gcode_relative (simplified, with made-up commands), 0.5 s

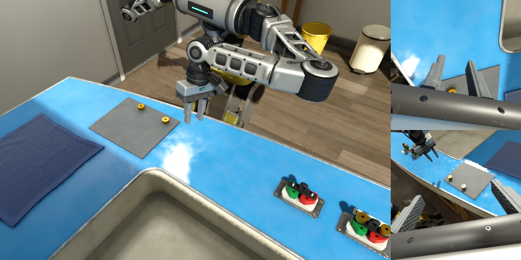R 250 -246 323, 46 77 -44, 86 -50 2, 110. L 364 219 107, 23 6 -97, 96 -20 21, 35. Base. Camera 784 671 688, -48 -51 -72, -71 70 -3

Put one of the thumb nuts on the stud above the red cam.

T2 G91 G1 X11.3 Y-105.4 Z-26.5 A-2.4 B11.1 C-6.1 S34.6
